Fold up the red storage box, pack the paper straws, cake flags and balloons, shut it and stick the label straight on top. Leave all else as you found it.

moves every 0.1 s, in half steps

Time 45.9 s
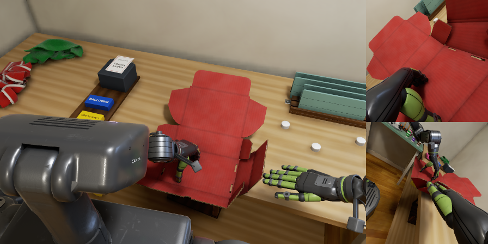C545 R573682359485598509419482556030t555604575i527645595m504651605r483642602l460623586e585664276 L500698401500600500444500417082t515502625i521406626m504404625r488403622l472403606e410665388

R524490519501498502500 L493498498500500500500t500498501i500497500m500497501r500495500l500496498
R548482534504496505500 L494470499503498498500t500509499i500493500m500492501r500491500l500494497
R567476547505494506500 L497438500505498496500t500514497i500487498m500490500l500494496
R570474550502498509500 L500424493506500495500r500495500
R560474550497504512500e524454562 L500428487509500496500
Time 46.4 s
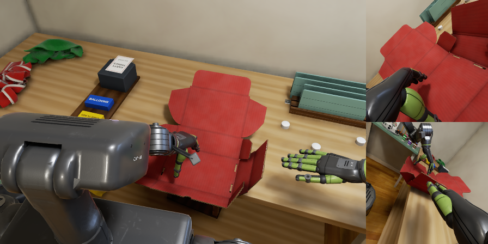C545 R586678369479597510419477554030t555604575i527645595m504651605r483642602l460623586e591654287 L499688400502600503445504417096t515511624i521396625m504394625r487394622l472398604e411662389

R544476549492514519500m500503497e511480569 L501440482511498494500
R529476556483526528500e500502577 L508448474513498490500
R513480565475534536500e492510580 L514456465516500488500
R505482566471538539500m500501498 L516464461517500490500
R502482566468542541500 L518466457517502490500
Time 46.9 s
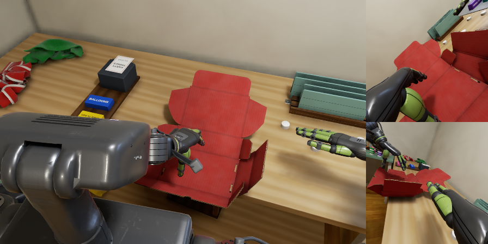C545 R593672386451587500447470579031t555604575i527645595m504654601r483642602l460623586e591653307 L503674393511598518447521418096t515512623i521396625m504394625r487393622l473399604e416658391

R500486567468544541500m500499500 L523472453516506488500e530492500
R499490566469542543500 L529482446516512485500e530496497
R498496564469542543500 L542500436516520485500
R498502564469542543500 L553514428515528486500
R497504562470542540500 L557520425515534486500
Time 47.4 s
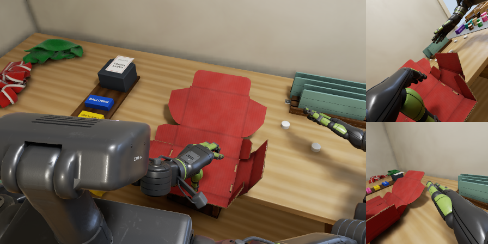C545 R592670404421561503493486599030t555604575i527645595m504653602r483642602l460623586e587654321 L516673377528592528438540433096t515512623i521396625m504394625r487393622l473399604e424659389

R496506555472538536500 L553520431515532486500
R495504544479530528500 L540518443512526489500e517512490
R496502528487520520500 L526510461507518492500e511504494
R497498512494510509500 L510504483
L501500494500502497500
